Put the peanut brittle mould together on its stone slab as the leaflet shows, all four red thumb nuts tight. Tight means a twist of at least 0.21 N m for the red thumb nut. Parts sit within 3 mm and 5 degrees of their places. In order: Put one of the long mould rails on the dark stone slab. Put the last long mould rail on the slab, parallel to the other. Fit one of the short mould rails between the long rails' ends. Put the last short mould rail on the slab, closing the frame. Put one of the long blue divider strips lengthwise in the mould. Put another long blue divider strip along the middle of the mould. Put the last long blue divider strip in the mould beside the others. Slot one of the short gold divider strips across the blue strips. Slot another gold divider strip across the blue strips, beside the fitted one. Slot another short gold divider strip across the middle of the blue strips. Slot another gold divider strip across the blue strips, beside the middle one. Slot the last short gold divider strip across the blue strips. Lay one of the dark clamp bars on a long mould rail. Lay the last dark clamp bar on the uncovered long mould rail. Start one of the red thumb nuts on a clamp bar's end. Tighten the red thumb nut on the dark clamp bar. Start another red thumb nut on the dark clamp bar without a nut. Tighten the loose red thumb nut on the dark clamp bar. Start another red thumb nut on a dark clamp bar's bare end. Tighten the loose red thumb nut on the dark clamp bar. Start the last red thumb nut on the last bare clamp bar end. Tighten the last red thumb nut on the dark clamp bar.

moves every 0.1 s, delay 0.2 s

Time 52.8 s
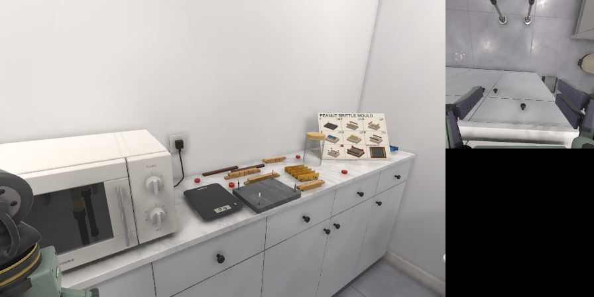C518 R435591298500600500416500445120e405564220 E467517

hold
E490508
E464528
E431555
E403578
E389589
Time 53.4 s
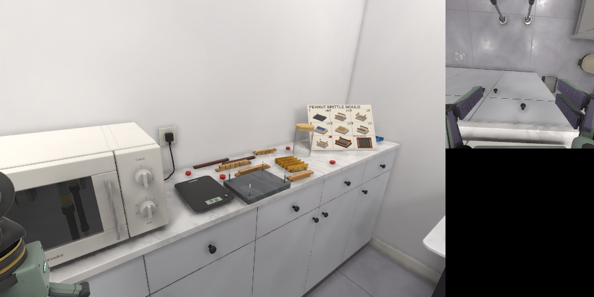C523 R427589290500600500424500436120e407562209 E460523

E396584
E424561
hold
hold
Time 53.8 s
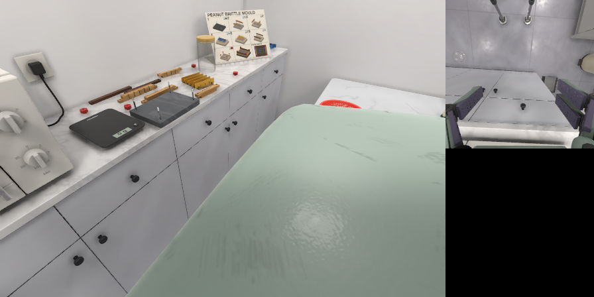C543 R407581256500600500458500409120e422554174 E435543

hold
hold
hold
hold
hold
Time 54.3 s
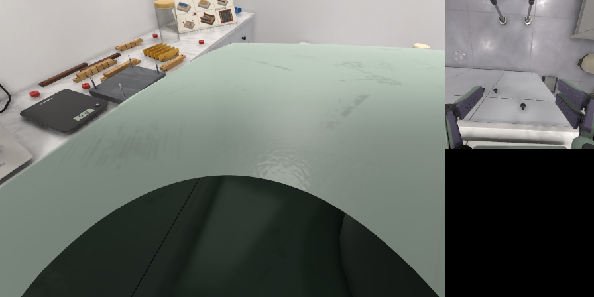C546 R405580251500600500464500407120e426553170 E431546

R500493500500502500500e505489500
R500487501500507500500e511478500
R500487501500521500500e512477501
R499492502500535500500e509484501
R498495502500544500500e504490502
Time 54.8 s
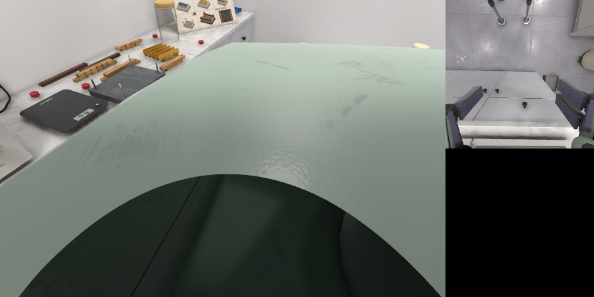C546 R405576251500600500451500413120e429546170 E431546

R498496502500548500500e496500503
R498497503500549500500e495501503
R498498504500548500500e497498504
R498499505500546500500e496499504
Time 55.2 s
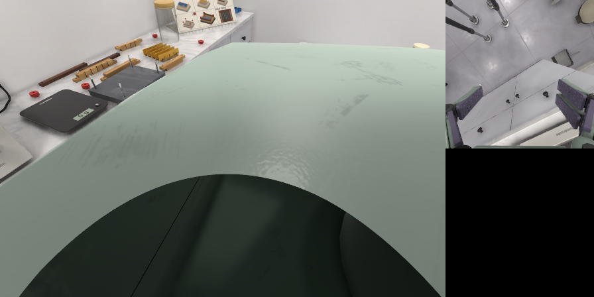C546 R405574252500600500407500464120e429545171 E431546

R498500505500542500500e498497503
R497501504500532500500e497498503
R498500503500521500500e495502503
R499500502500511500500
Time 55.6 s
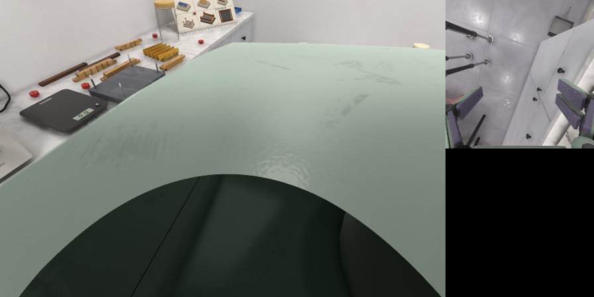C546 R404574254500600500402500522120e428544173 E431546

hold
hold
hold
B500499500
B501496500
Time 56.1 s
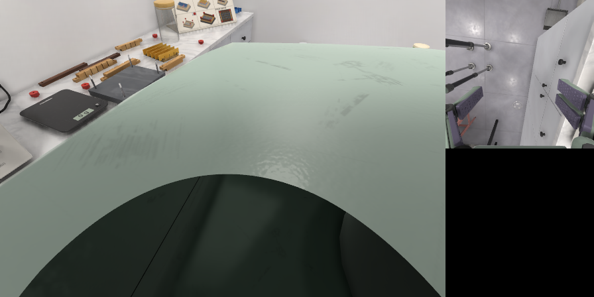C546 R403574254500600500405500532120e426545173 E431546

B503493499
B504491499
B504489499
R500500500 B505486499
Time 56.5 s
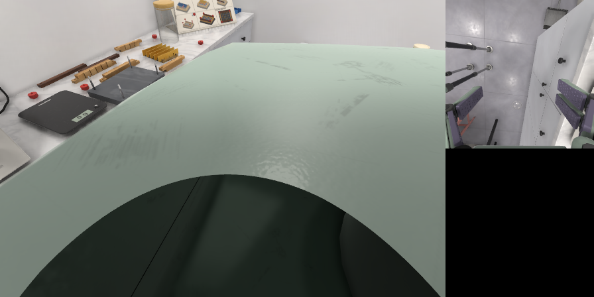C546 R403574254500600500405500531120e427545173 E431546

B506483498
B507480498
B508478498
R500500500 B509476497
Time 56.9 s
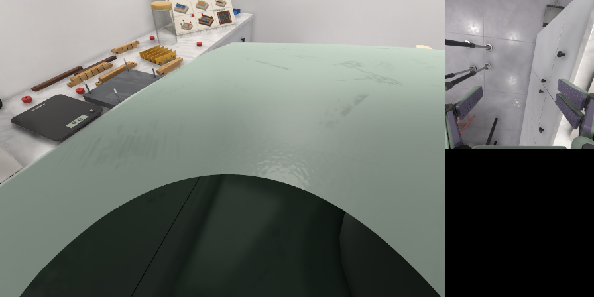C546 R403574254500600500405500531120e426545173 E431546

B510474497
B511471497
B511469497
B512467497
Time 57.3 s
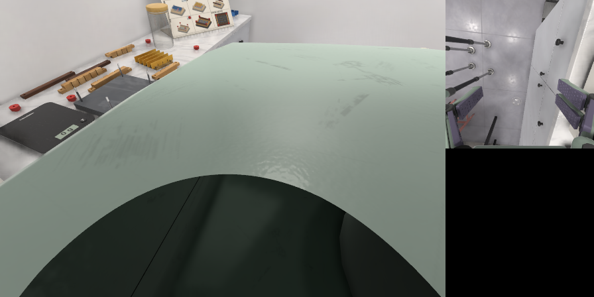C546 R403574254500600500405500531120e426545173 E431546

B513466497
B513464496
B514462496
B514460496
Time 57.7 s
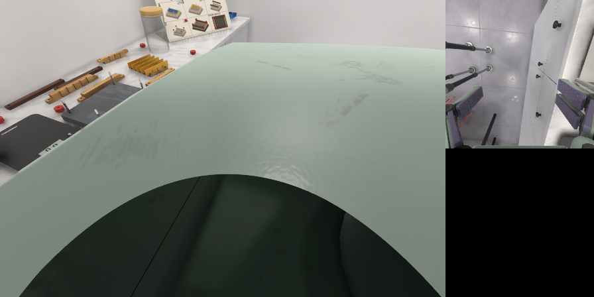C546 R403574254500600500405500531120e427545173 E431546

B515459496
B515458495
B516457495
B516456496
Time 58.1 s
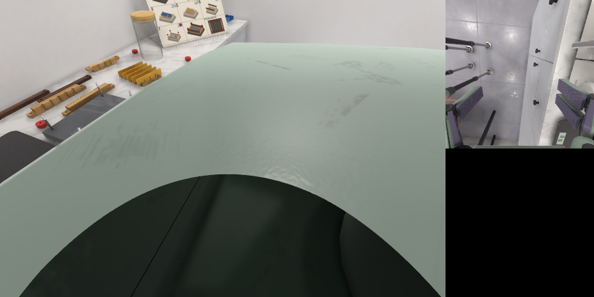C546 R403574254500600500405500531120e426545173 E431546

B516455496
B517454495
B517453495
B517453495
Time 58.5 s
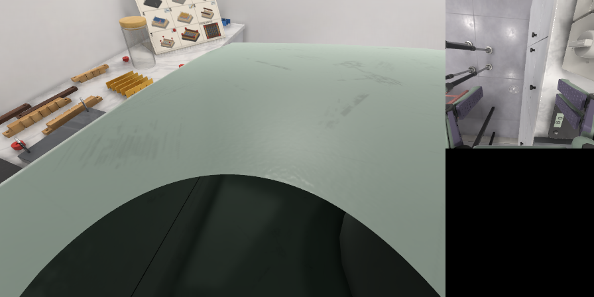C546 R403574254500600500405500531120e426545173 E431546

B517453495
B517454495
B517454496
B517454496
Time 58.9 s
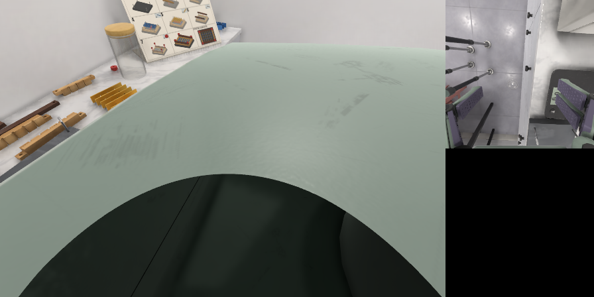C546 R403574254500600500405500531120e426545173 E431546

B517453495
B516455495
B516455495
B516457496
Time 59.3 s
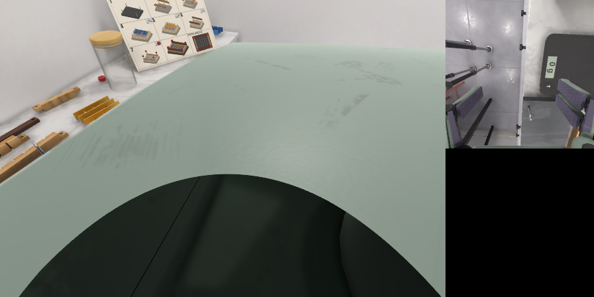C546 R403574254500600500405500531120e426545173 E431546

B516457496
B516458496
B515460496
B514461496
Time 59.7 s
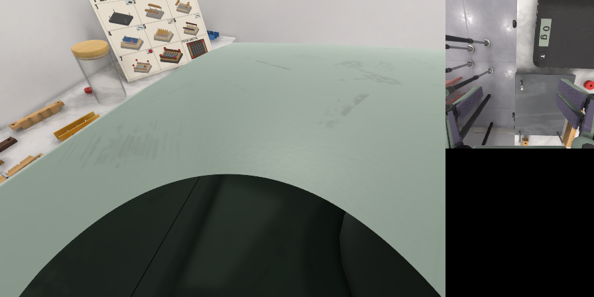C546 R403574254500600500405500531120e426545173 E431546

B513463496
B513464496
B513466496
B512468497
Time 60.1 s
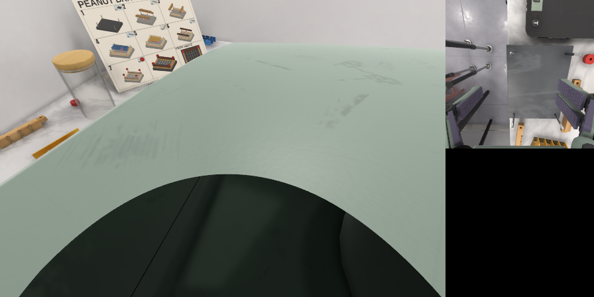C546 R403574254500600500405500531120e426545173 E431546

B511470497
B510472497
B509474497
B509476498
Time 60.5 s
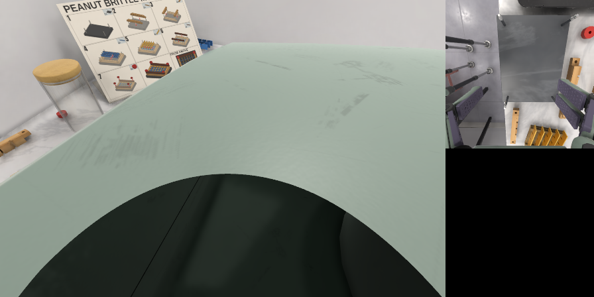C546 R403574254500600500405500531120e426545173 E431546

B508479498
B507481498
B506484498
B505486499
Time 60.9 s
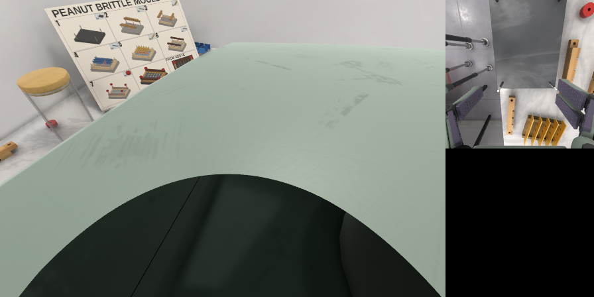C546 R403574254500600500405500531120e426545173 E431546

B504489499
B503492499
B502494499
hold
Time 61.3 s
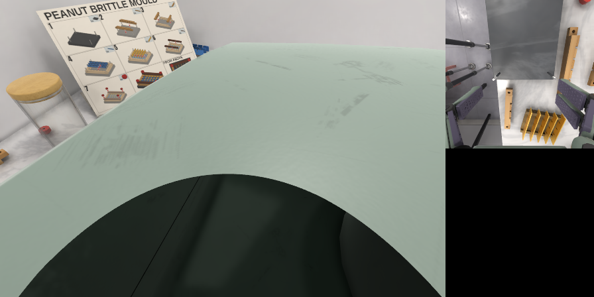C546 R403574254500600500405500531120e426545173 E431546

hold
hold
E501500
E514500
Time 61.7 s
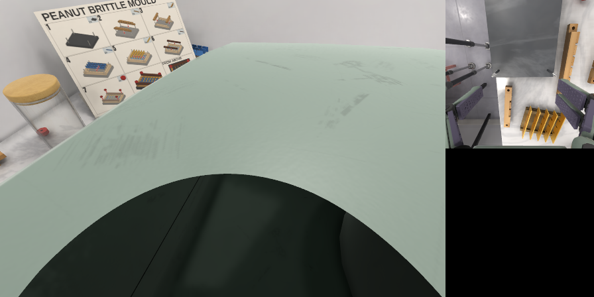C546 R403574254500600500405500531120e426545173 E431546

E539499
E572497
E604495
E630494
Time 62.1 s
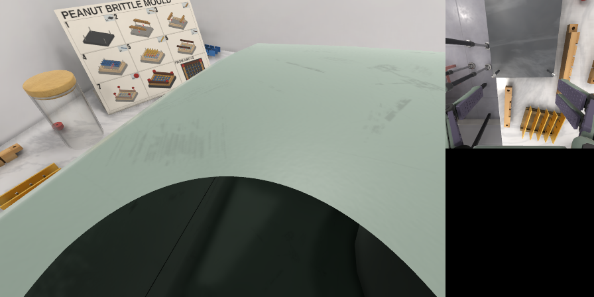C546 R408574267500600500410500544120e420545183 E439546

E648494
E656494
E653494
E640495
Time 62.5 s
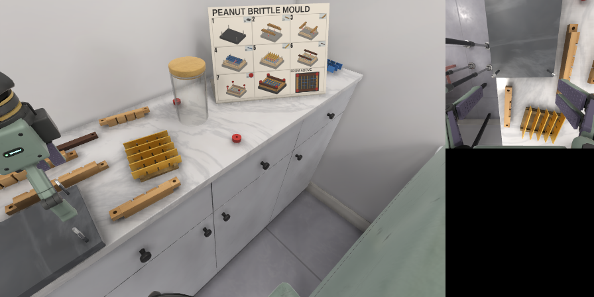C545 R444575311500600500449500586120e408545235 E473544

E616496
E586497
E552498
hold
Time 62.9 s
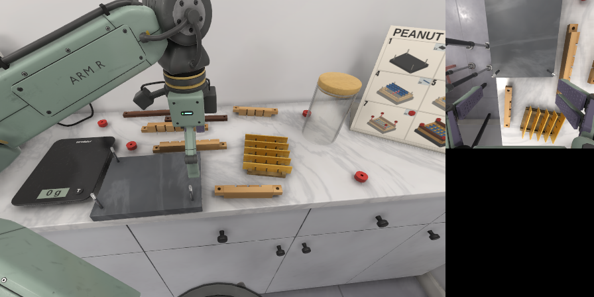C543 R494575327500600500501500600120e424546281 E504543

hold
hold
hold
hold
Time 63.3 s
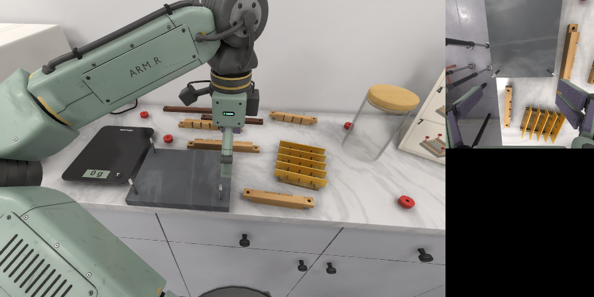C543 R503575327500600500510500600120e429546287 E509543

hold
R499494506500500500460
R497489514500500500460
R493492529500500500460
R490498544500501500460e510502517
R488501554500501500460e513501520
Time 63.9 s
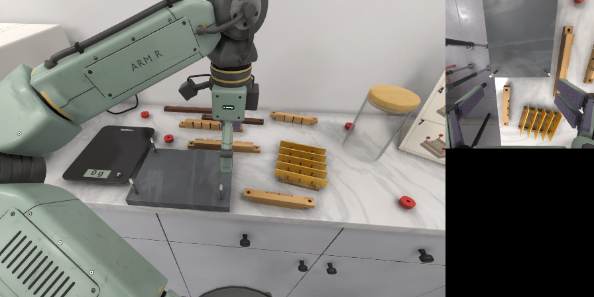C543 R502572332500600500510500600112e431545290 E509543

R487500558501501500460e516489515
R487500557501501500460e518488515
R487501557502501501460e520495521
R487506559502501501463e521504526
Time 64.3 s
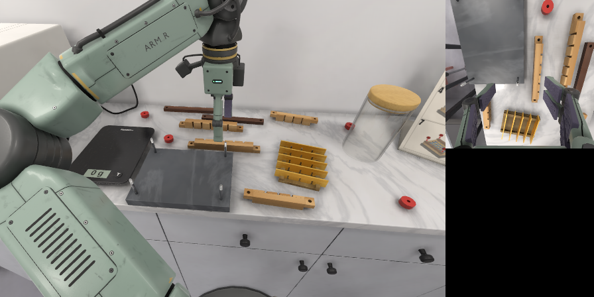C543 R497572354501600499511501599076e437543297 E509543

R487512555501501500500e520508526
R489524545501501500500e514513521
R492534534e507517515
R496534520
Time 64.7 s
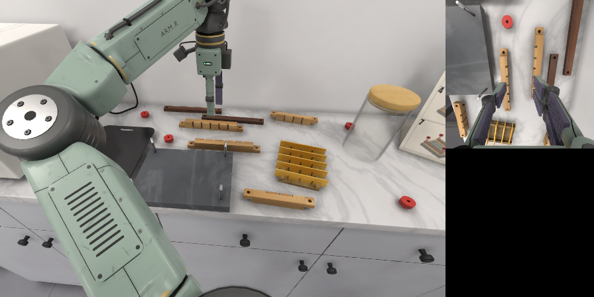C543 R491575378501600498512502599040e446546308 E509543

R498525508
R500513502
hold
R500501500
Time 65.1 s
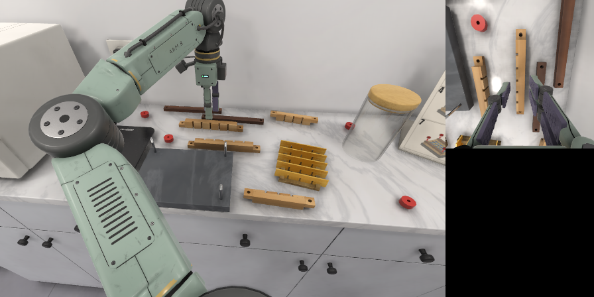C543 R490587385500600499513501599035e446552311 E509543

hold
R500501500
R500505500
R500510500
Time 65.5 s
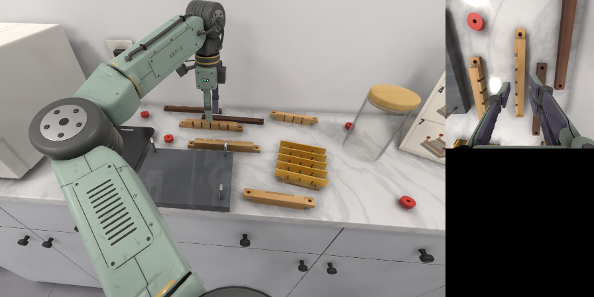C543 R490588385500600500513500599035e445552311 E509543

R499515500
R499517500
R500515500e496504498
R501511500
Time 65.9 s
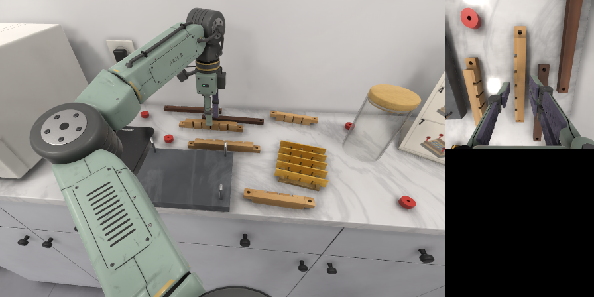C543 R490594385500600500513500599035e444555311 E509543

R500505500
hold
R500500500
R501500500500500500465
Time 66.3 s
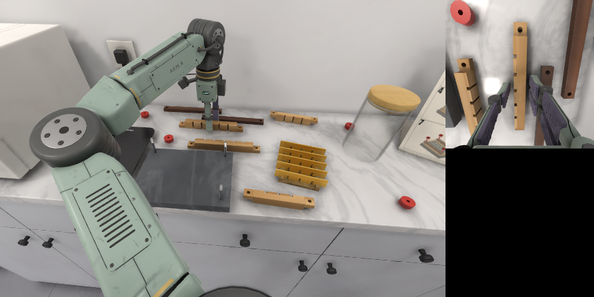C543 R490597385500600500513500599035e443556310 E509543

hold
R500500500
hold
hold
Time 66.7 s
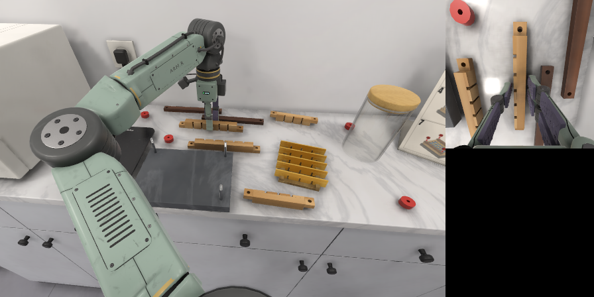C543 R490597385500600500513500599020e443556310 E509543

hold
hold
hold
R500491500
R499479498
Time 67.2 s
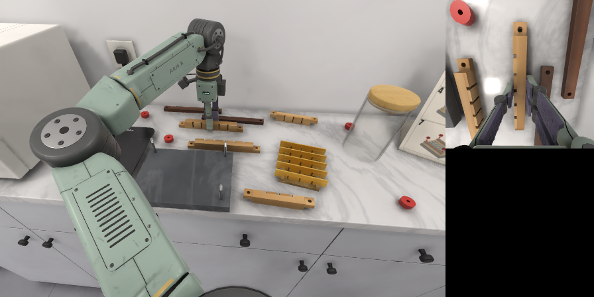C543 R490597385500600500513500599020e443556310 E509543

R498464494
R496455487e501477490
R492455474500499500500e493476481
R487463462500498500500e483481473
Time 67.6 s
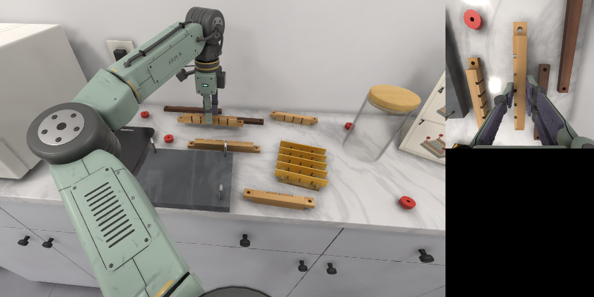C543 R489586383500600500513500599020e444549308 E509543

R483477453500498500500e474490465
R482490446499498500500e469497459
R482498444499498500500e469502457
R483502449e473505460
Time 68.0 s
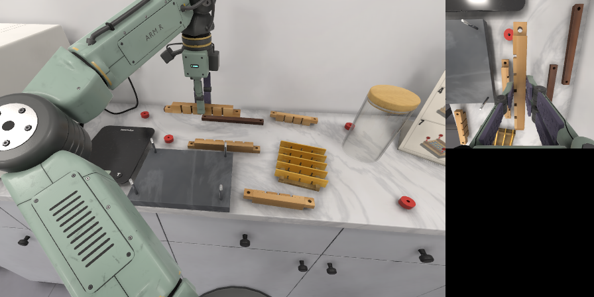C543 R484573367500600501510499599020e434544294 E509543

R489509467498499500500e482508474
R495515485e490509488
R498512496
hold
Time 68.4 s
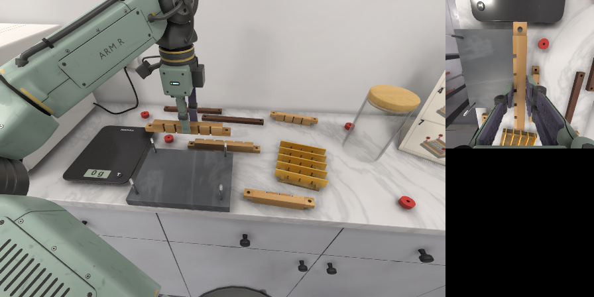C543 R478575349500600501508499600020e426547282 E509543

hold
hold
R501503500501500499500
R501505500
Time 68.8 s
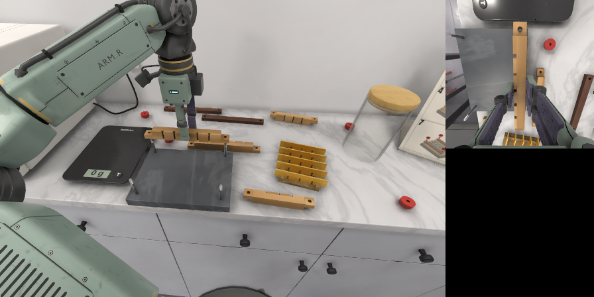C543 R477577348500600500508500600020e425548282 E509543

R500506500
R500507500
R500508500
R500509500
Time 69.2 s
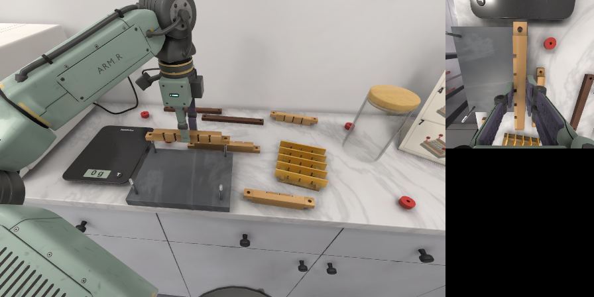C543 R478579348501600501508499600020e424550282 E509543

R500509500e499498496
R500510500e499494493
R500515500e499493492
R500519500e498499494
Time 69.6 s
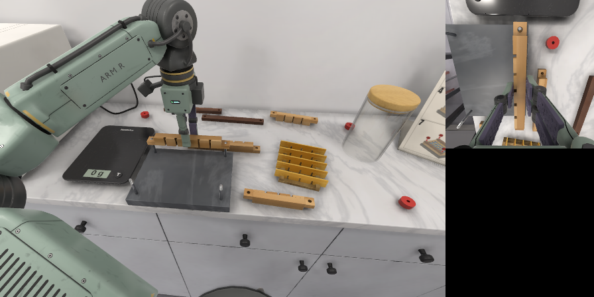C543 R478583348500600501508499600020e424549280 E509543

R500517500
R500512501
R500506501
hold
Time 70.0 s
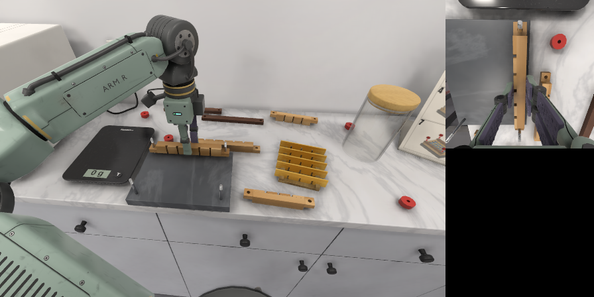C543 R478590348501600501508499600020e423550279 E509543

hold
R500501500500500500515
R500501500500500500513
hold
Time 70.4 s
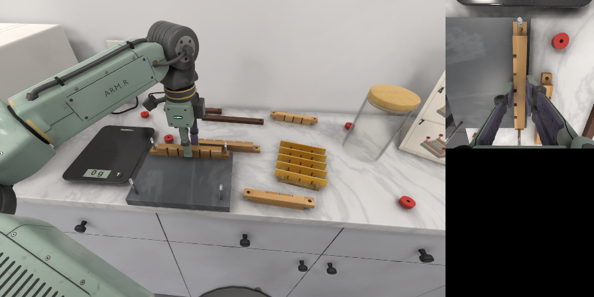C543 R478591349500600501508499600020e423550279 E509543

hold
hold
hold
hold
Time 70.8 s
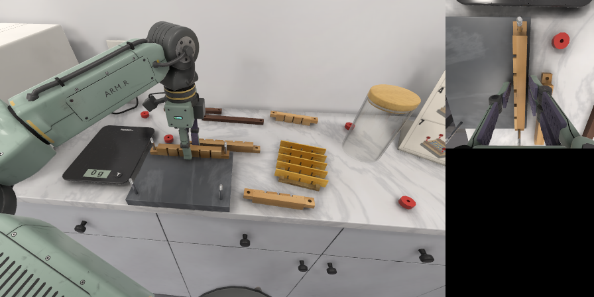C543 R478591349500600501508499600033e423550279 E509543

hold
R500494500
R501488501
R506482503
R514480507e511486511
R527486515500501500500e518485523
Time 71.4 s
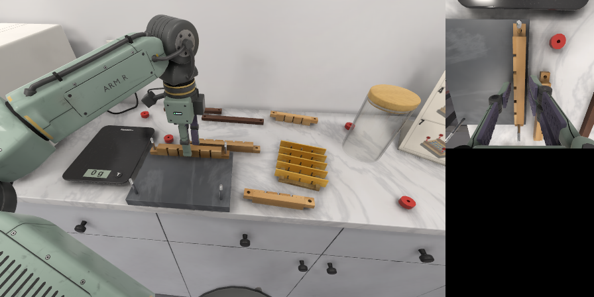C543 R479586349500600501508499600033e424549280 E509543

R539495521e523489533
R544502523500502500500e525493536
R538506520
R525511513
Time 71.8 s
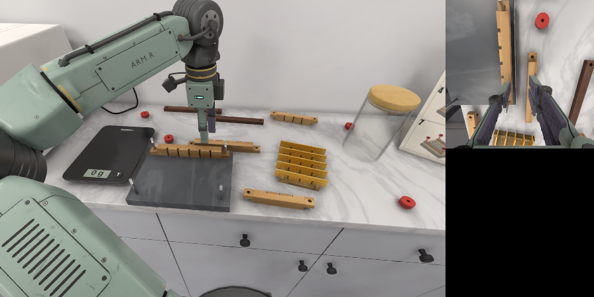C543 R493583357500600500510500600033e433544292 E509543

R512514506500500500500
R503510502
R501504501
R500501500
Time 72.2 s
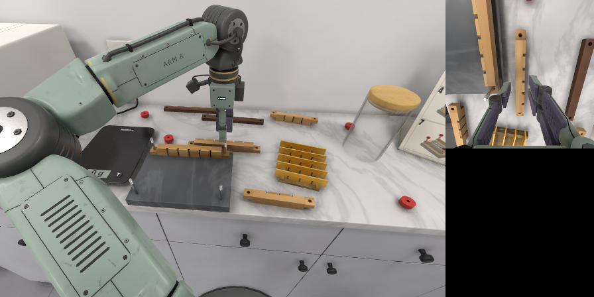C543 R500588360500600500511500599033e437545299 E509543

hold
R499501500
R500505500
R500510500
R500515500e497504499
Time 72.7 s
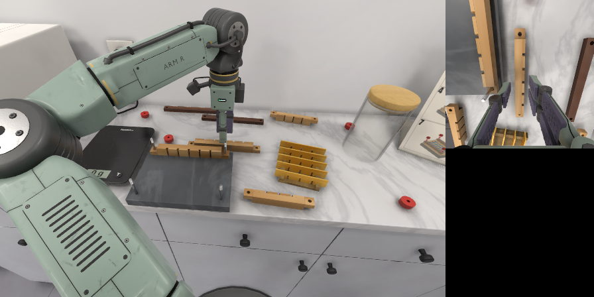C543 R500588361500600500510500599033e437546299 E509543

R500516500
R500514500
R500512500
hold
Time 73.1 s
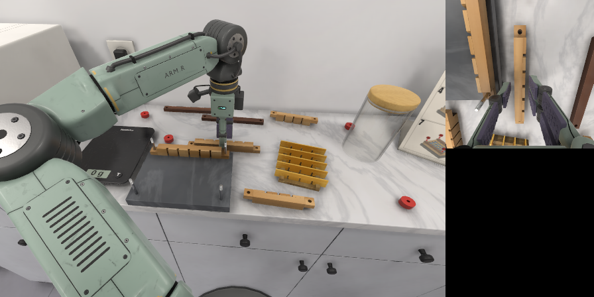C543 R500594361500600500510500599033e436548299 E509543

hold
R500500500
R500500500500500500467
hold
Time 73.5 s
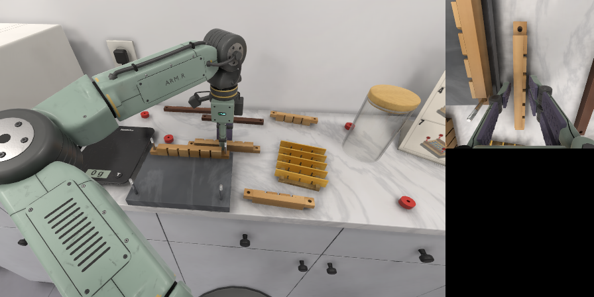C543 R500597361500600500510500599033e435549299 E509543

hold
hold
hold
hold
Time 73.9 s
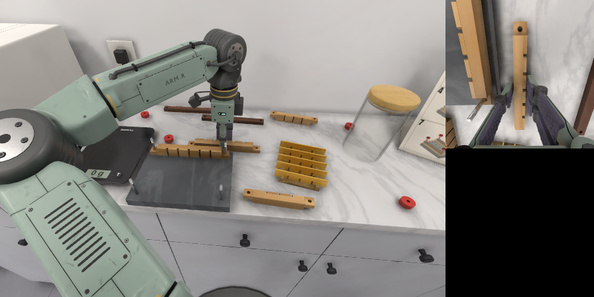C543 R500597361500600500510500599020e435549299 E509543

hold
hold
R500495500
R500488500
R500479500e504489498
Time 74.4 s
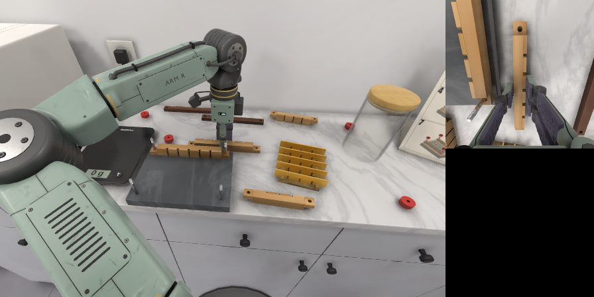C543 R500596360500600500510500599019e435549299 E509543

R499472498e504485496
R495463490e501483490
R490457481e497482483
R483462469e489485472
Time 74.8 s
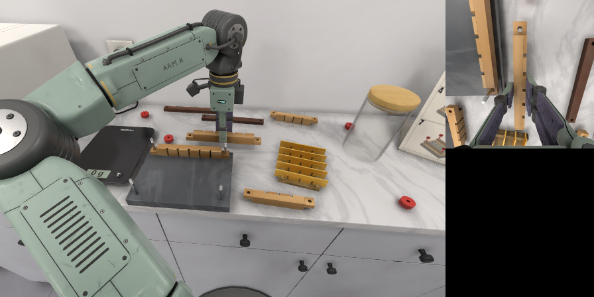C543 R499585359500600500511500599019e436543297 E509543

R478473460e482492465
R474486455499499500500e477500460
R472493451e476505456
R472498450499499500500e477509454
